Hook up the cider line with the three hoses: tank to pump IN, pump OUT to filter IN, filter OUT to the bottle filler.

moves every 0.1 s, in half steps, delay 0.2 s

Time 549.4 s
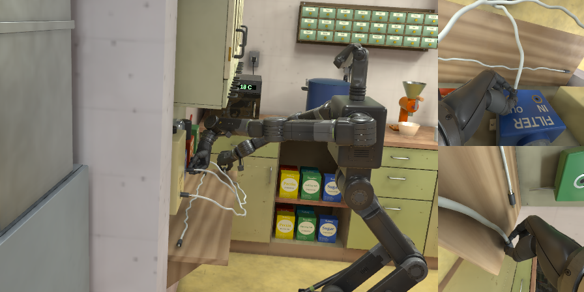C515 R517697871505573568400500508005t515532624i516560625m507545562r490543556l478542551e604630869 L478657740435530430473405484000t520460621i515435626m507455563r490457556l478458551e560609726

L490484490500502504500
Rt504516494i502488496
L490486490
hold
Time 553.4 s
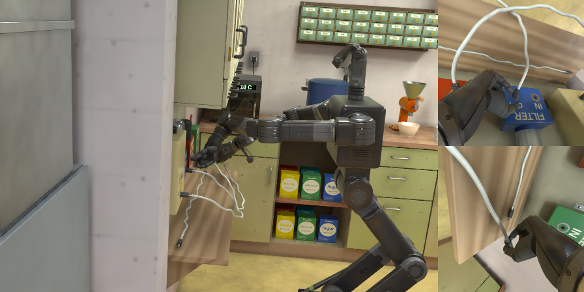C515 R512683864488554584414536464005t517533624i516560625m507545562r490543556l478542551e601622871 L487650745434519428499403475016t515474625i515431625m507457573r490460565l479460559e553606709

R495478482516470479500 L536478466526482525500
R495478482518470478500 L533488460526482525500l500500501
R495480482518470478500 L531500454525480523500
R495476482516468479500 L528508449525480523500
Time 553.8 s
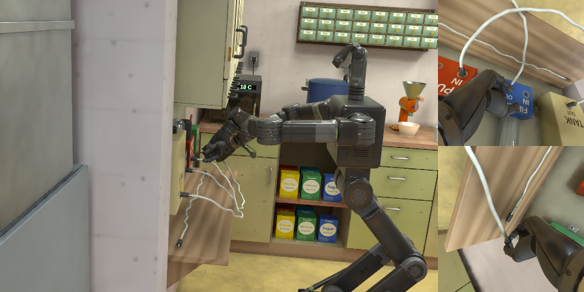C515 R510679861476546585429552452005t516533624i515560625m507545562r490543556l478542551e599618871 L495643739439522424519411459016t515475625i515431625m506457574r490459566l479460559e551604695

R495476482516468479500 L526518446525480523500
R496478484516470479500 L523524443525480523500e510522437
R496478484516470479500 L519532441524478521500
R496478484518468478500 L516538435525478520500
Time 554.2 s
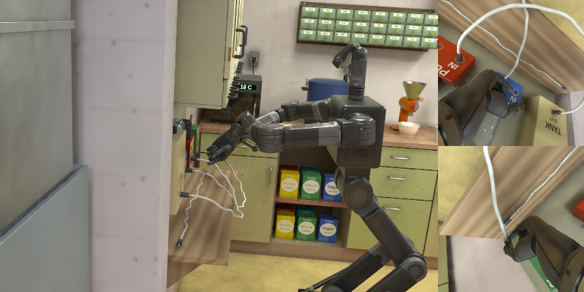C515 R509675857464541584449567446005t516533624i515560626m507545562r490543556l478542551e597615871 L500645729445526420538423448016t515475625i515431625m506457574r490459566l479460560e552608682

R495478482517470481500 L512544433525478520500
R495478482517472481500 L509546431525478520500
R497480486515474482500 L503552429524476521500
R496482489512476484500 L499554429524476521500
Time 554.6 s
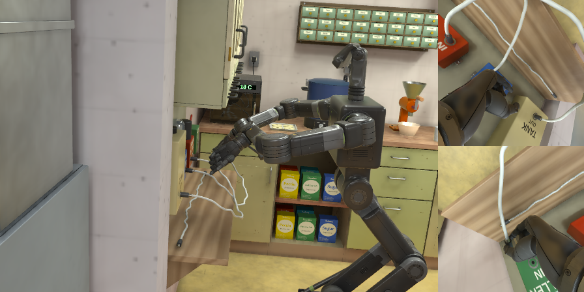C515 R507671854452537579471579446004t516533624i515561626m507545562r490543556l478542551e595612870 L504653717453533418557440443016t515475625i515431625m506457574r490459566l479460560e556614668

R497484490510480485500 L496558429523476519500
R497484490509482488500t499514496i503485495 L490558427524476518500e534528451
R499488494507488492500 L484558428524476518500e532524456
R500492496504492495500 L479558427523474519500
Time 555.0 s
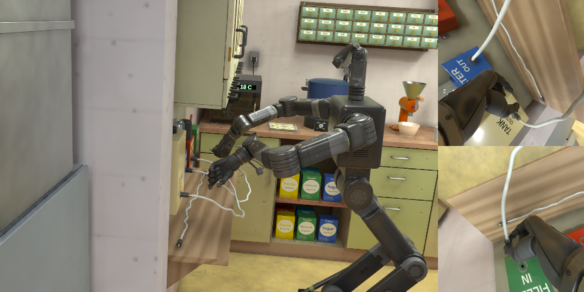C515 R505668852443536574489586450004t517533624i515561626m507545562r490543556l478542551e593609869 L504664703462541417573459446016t515475625i515431625m506457574r490459566l479460560e562622657

R501494497502496496500 L474558430523474519500
L466556429523474519500
L460554431523474519500
L455550434520474519500
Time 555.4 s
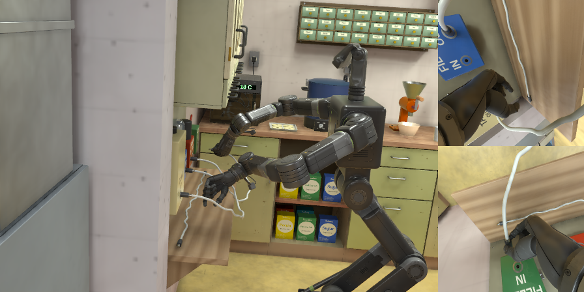C515 R505667851440536571497588453004t516534624i516561626m507545562r490543556l478542551e593608869 L500677689471550419586477455016t515475625i515431625m506457574r490459566l479460560e569627649

L450544437519474517500
L449538444519474517500e497514515
L451528454516478516500
L453520462512480514500
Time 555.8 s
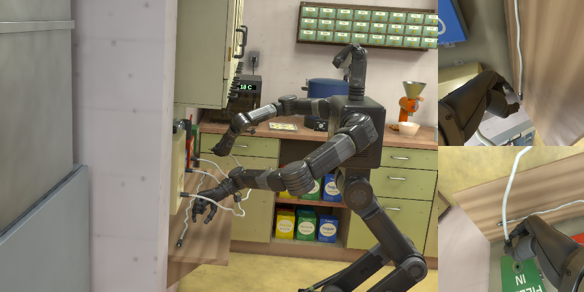C515 R505667850440536571497588453004t516534624i516561626m507545562r490543556l478542551e593608869 L491688675479558422595494470016t515475625i515431625m506457574r490459566l479460560e572632648

L456516468511482512500
L458512471510484510500
L465508476508488509500
L477504483506492506500
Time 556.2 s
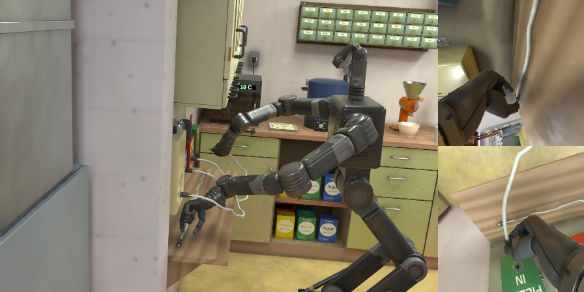C515 R505667850440536571497588453004t516534624i516561626m507545562r490543556l478542551e593608869 L483693668485564424599504484016t515475625i515431625m506457574r490459566l479460560e570634653

L489502493502496503500
L498500497501498502500
L502498499
hold
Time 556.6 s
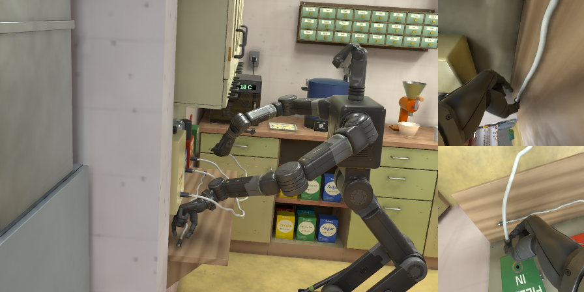C515 R505667850440536571497588453004t516534624i516561626m507545562r490543556l478542551e593608869 L476695664487567427599510492016t515475625i515431625m506457574r490459566l479460560e569636657

hold
R493488500502496499500
R481478499501492497500
R469464502500488496500e483478491
R461460504499486494500
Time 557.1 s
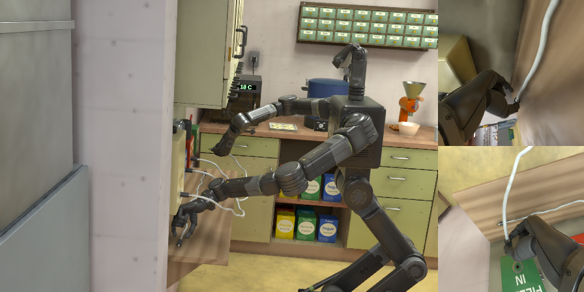C515 R504666851439536571498588453004t516534624i516561626m507545562r490543556l478542551e592608869 L476695664487567427599511492016t515475625i515431625m506457574r490459566l479460560e569636657

R460464502499488494500
R464476502500492496500
R473484502t498513496i502484494
R482492501
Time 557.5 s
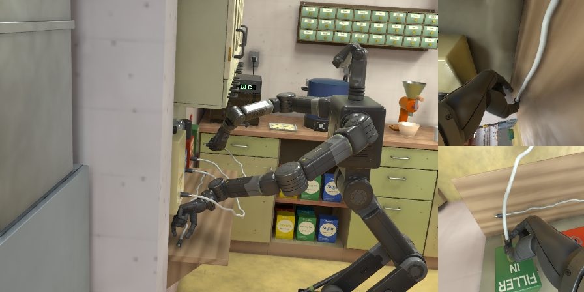C515 R497660851435539565505588453004t516534624i516561626m507545562r490543556l478542551e589604867 L476695664487567427599511492016t515475625i515431625m506457574r490459566l479460560e569636657

R490496499
hold
R503498501
hold
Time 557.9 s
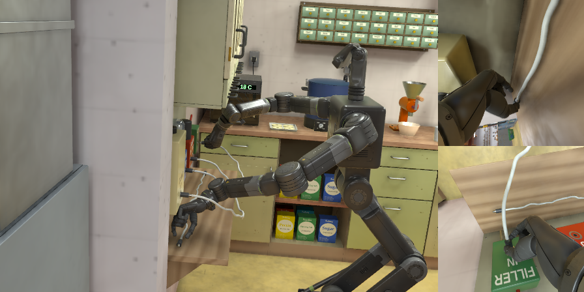C515 R492658851434539564506588453004t516533624i516561626m507545562r490543556l478542551e586604865 L476695664487567427599511492016t515475625i515431625m506457574r490459566l479460560e569636657

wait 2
R500500500
R498500501
R494500501
R489498502
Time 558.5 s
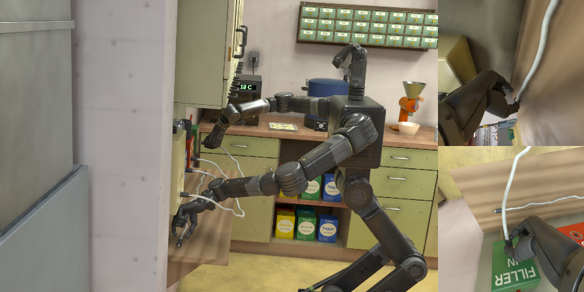C515 R492659851434539565506588453004t515533624i516561626m507545562r490543556l478542551e586604865 L476695663487567427599511492016t515475625i515431625m506457574r490459566l479460560e569636657

R486498499
R487496498
R492496498
Rt499517494i503481493
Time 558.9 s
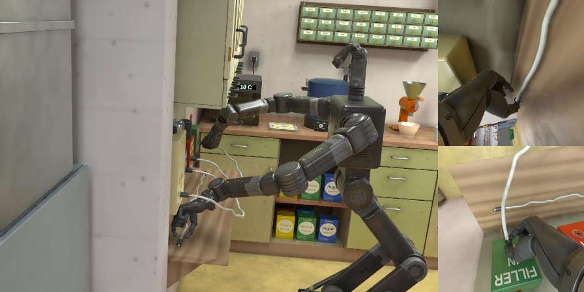C515 R489659852435539565506588453004t516533624i516561626m507545562r490543556l478542551e585604863 L476695664487567427599511492016t515475625i515431625m506457574r490459566l479460560e569636657

Rt499520493i503478491
Rt500523491i504475489
Rt500525489i505472487
Rt501528487i506469485
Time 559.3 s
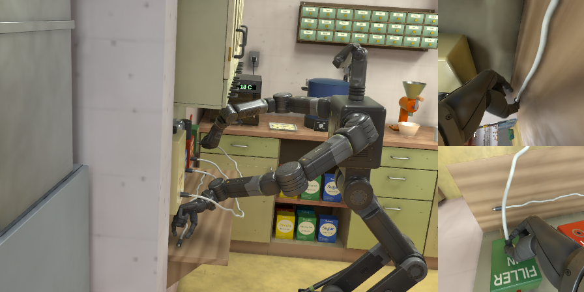C515 R489659852435539565506588453004t516534624i515560625m507545562r490543556l478542551e584605863 L476695664487567427599511492016t515475625i515431625m506457574r490459566l479460560e569636657

Rt501529487i506468484
hold
hold
R498492501500498496500
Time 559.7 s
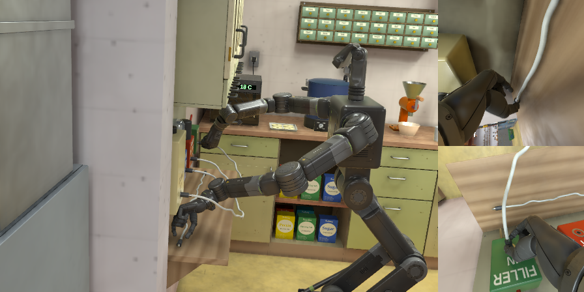C515 R489659852434539565506588453003t516534624i516560626m507545562r490543556l478542551e584605863 L476695664487567427599511492016t515475625i515431625m506457574r490459566l479460560e569636657

R495488503499496491500
R490484506500494488500
R484484509499492487500
R478482510500492488500
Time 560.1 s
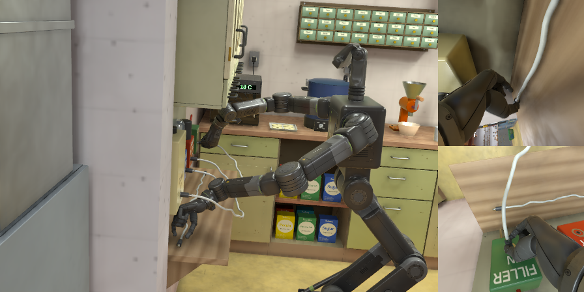C515 R488658852435542563511588453003t516535623i516561626m507545562r490543556l478542551e583604862 L476695664487567427599511492016t515475625i515431625m506457574r490459566l479460560e569636657

R472480511499494491500
R469482511500494496500t502526488
R468484512499496498500
R471488510
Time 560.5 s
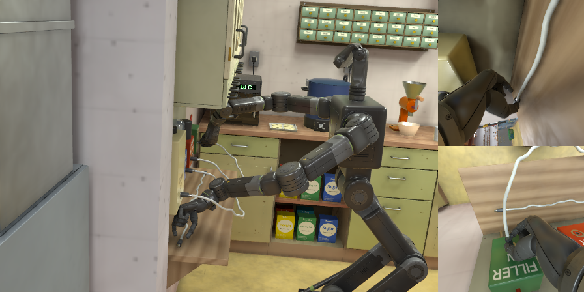C515 R487657853437549560521586453000t518540622i516566627m507545562r490543556l478542551e580603859 L477695663487567427599511492016t515475625i515431625m506457574r490459566l479460560e569636657

hold
Rt499517492
hold
hold
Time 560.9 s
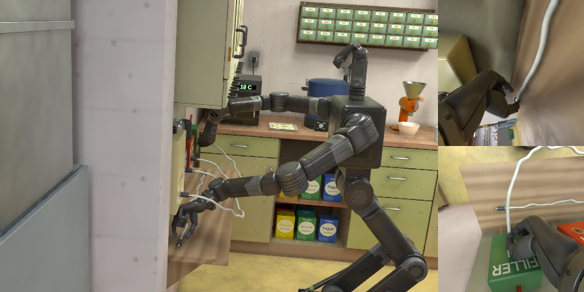C515 R484657853437551559524585453000t520546619i516570627m507545562r490543556l478542551e578603857 L476695663487567427599511492016t515475625i515431625m506457574r490459566l479460560e569636657

hold
R494494501503504512500
R501500497503508521500
R507504496502510524500
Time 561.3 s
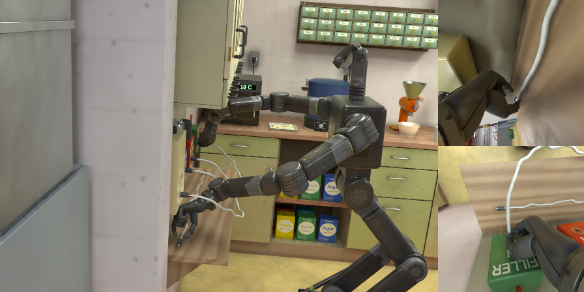C515 R485657853437550559523585453000t520546619i516570627m507545562r490543556l478542551e578603857 L476695663487567427599511492016t515475625i515431625m506457574r490459566l479460560e569636657

R509504495500510521500
R507502496501506513500t500522489i505462483
hold
Rt502524488i505465485
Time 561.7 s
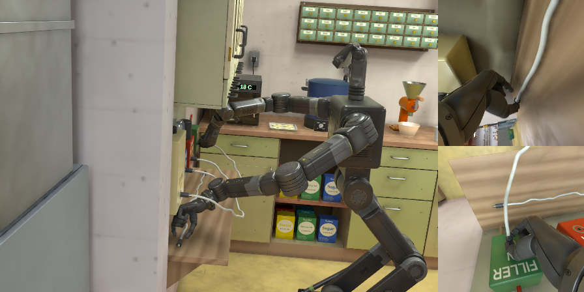C515 R486658853435541564509588453000t518541622i516566627m507545562r490543556l478542551e582604861 L476695664487567427599511492016t515475625i515431625m506457574r490459566l479460560e569636657

Rt501518492i503472489
Rt501511496i502480494m500501499
Rt501513495i504478493m500501500
Rt501517493i504475492
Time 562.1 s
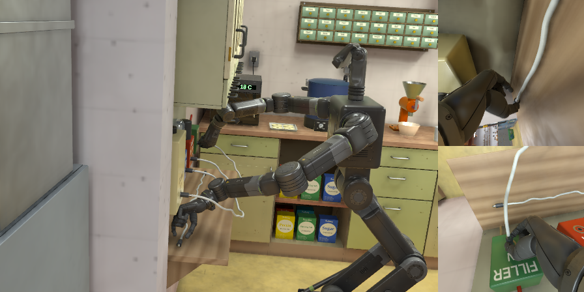C515 R486658853434540564507588453000t518540622i515566627m507545562r490543556l478542551e583604861 L476695664487567427599511492016t515475625i515431625m506457574r490459566l479460560e569636657

Rt501516493i503478493
Rt500506498i501491498
R502498499t500499500i500501500
Rt500498500i500501500
Rt500498500i500501500
Rt500498500i500501499
Rt500494500i500504499m500499501r500499501l500500501
R505496497t499491501i500503499m500499505r500498504l501498503
R509492492t498491502i500500499m500499506l501498506
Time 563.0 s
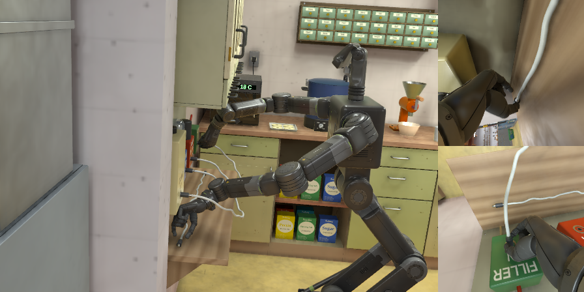C515 R486658853434540564507588453005t518537622i515569627m507546562r490543556l478542551e583604861 L476695663487567427599511492016t515475625i515431625m506457574r490459566l479460560e569636657

R518482483499502503500i500498500m499500506r500499506l500499503
R528476472499504503500t498497501i500498500m499500506l501498503
R527480463498510508500m500500502r500500503l501498503e502488503
R521488460495516512500i500498500m500500502r500500502
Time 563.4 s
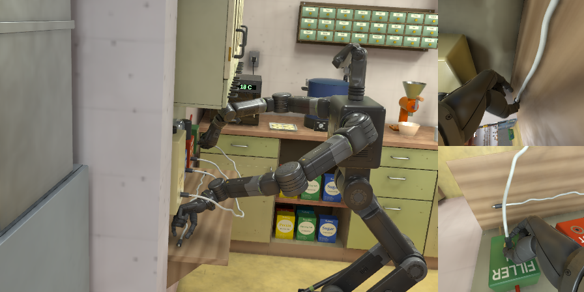C515 R487657852434540564507588453015t516528624i515570625m507544568r490541560l478540555e583604862 L476695664487567427599511492016t515475625i515431625m506457574r490459566l479460560e569636657

R513500463492522518500t500499500m500500502r500500502
R508510466490526522500r500500502l500501501
R507518468489528525500m500500502
R507520473489528525500
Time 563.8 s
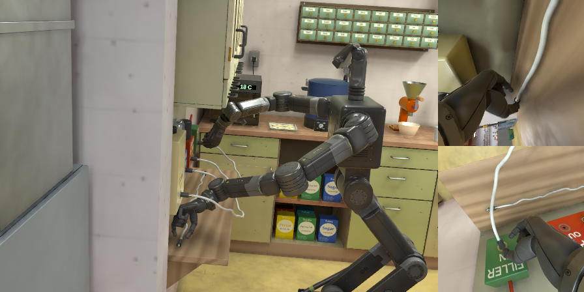C515 R492654844438536570495586450016t515526624i515569626m506544572r490541564l479538558e584603863 L476695663487567427599511492016t515475625i515431625m506457574r490459566l479460560e569636657

R508522477489528525500r500499501
R508524482489530525500
R509526483486530524500
R508530486486528524500
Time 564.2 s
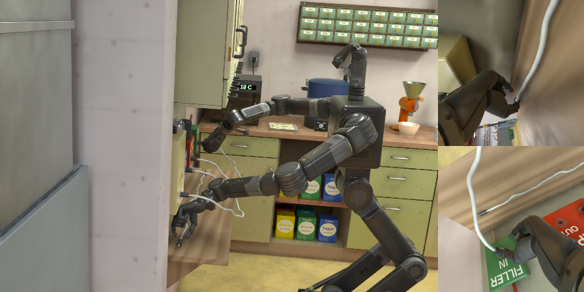C515 R493659839447533578470579447016t515525624i515568626m506544574r490541566l478539559e582608861 L476695664487567427599511492016t515475625i515431625m506457574r490459566l479460560e569636657

R509530492486528524500
R509530495486528524500
R510530497485528522500
R509532499485528522500
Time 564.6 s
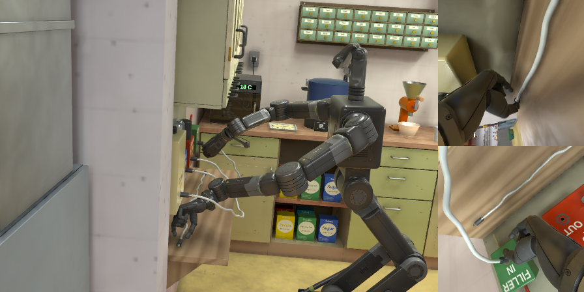C515 R495665837458532585447568448016t515525624i515568626m506544574r490540566l479539559e582614859 L476695663487567427599511492016t515475625i515431625m506457574r490459566l479460560e569636657

R506534503485530522500
R506532506485530522500
R506532506485530522500
R503532510485528522500
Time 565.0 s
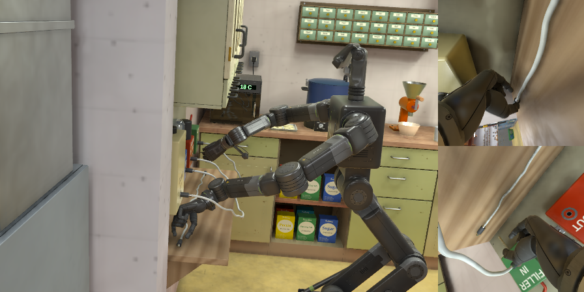C515 R497672837470536589428553455016t515525624i515568626m506544574r490540566l479539559e582620857 L476695663487567427599511492016t515475625i515431625m506457574r490459566l479460560e569636657

R502532511484528521500e499522487
R501530513484528521500e499520487
R499528514484528521500e498520485
R497528518484530521500
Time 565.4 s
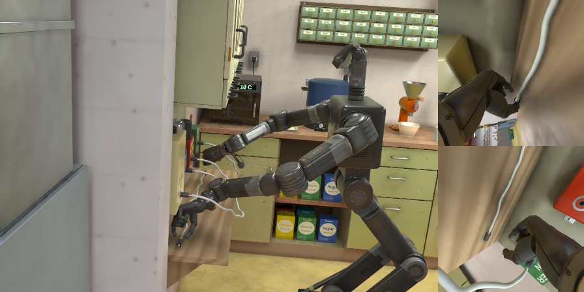C515 R497679839483542589413536466016t515525624i515568626m506544574r490540566l479539559e582626854 L476695663487567427599511492016t515475625i515431625m506457574r490459566l479460560e569636657

R493526520481530520500
R491524521481530520500
R490522522483530519500
R486520520485528518500
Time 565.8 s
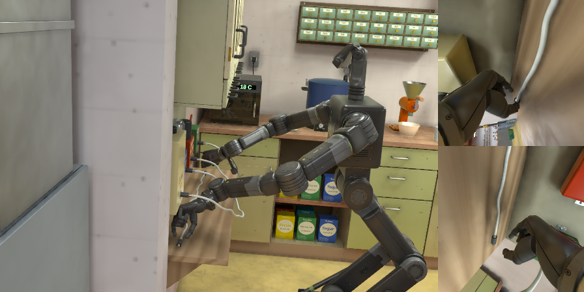C515 R497685842495551586404520482016t515525624i515568626m506544574r490540566l479539559e582630851 L476695663487567427599511492016t515475625i515431625m506457574r490459566l479460560e569635657

R482516522483528519500
R482514522484528516500
R488510519486522512500
R491506512492514509500
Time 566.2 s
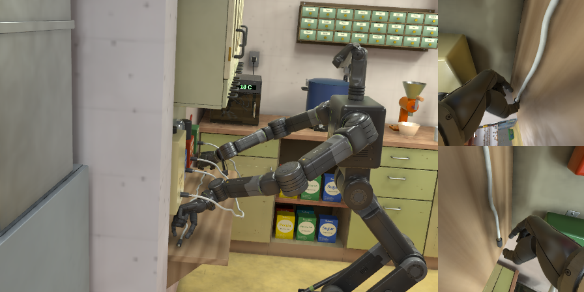C515 R494690846505561579400506501016t515525624i515568626m506544574r490540566l479539559e581634847 L476695663487567427599511492016t515475625i515431625m506457574r490459566l479460560e569635657

R497502506496508505500
hold
hold
R501500506501500502500 L500498493498500497500
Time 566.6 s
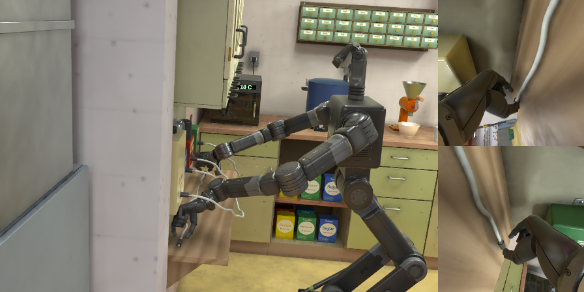C515 R492693849510567574401500513016t515525624i515568626m506544574r490540566l479539559e579635844 L476695663487567427599511492016t515475625i515431625m506457574r490459566l479460560e569635657

R503506512 L500500484499500494500
R504514519 L498502476498502489500
R502518520 L497504471499502487500
R503518517 L498508473498500489500
